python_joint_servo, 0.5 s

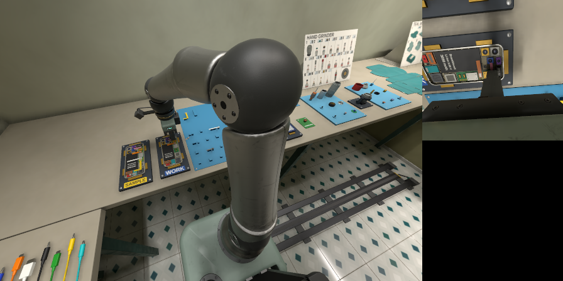R joints -15 9 6 110 -1 60 -69, 444 145 29, 0 0 -100, 100 0 0, 0. Torso joints 330. Camera 5 124 485, 61 -22 -76, -33 -94 0
arm.servo_j([-0.254, 0.158, 0.102, 1.929, -0.021, 1.052, -1.202])
arm.gripper.move(0.000)
torso.move(0.330)

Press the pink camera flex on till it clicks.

arm.servo_j([-0.257, 0.154, 0.101, 1.920, -0.021, 1.065, -1.183])
